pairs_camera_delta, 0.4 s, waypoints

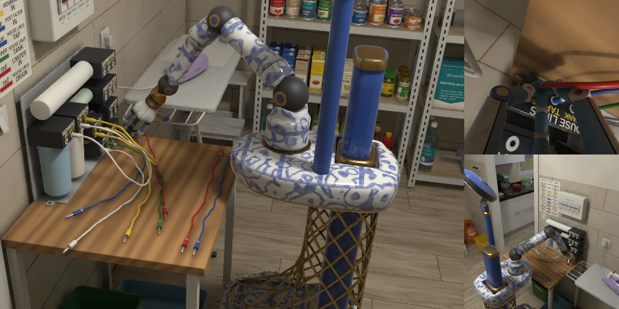R -385 -90 2260, -64 62 46, -17 47 -86, 0, tips 0 -8 144, 8 3 144, -3 2 141. Base. Camera 1075, 4 -88 -48

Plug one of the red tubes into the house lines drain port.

position x=+2 y=-2 z=-2 rotation rx=+0.0 ry=-0.1 rz=+0.1 grip=+27 thumb thumb_x=+0 thumb_y=-13 thumb_z=+3 index index_x=+12 index_y=+9 index_z=+4 middle middle_x=-14 middle_y=+8 middle_z=+5 | base forward=+0 left=+0 turn_left=+0.0
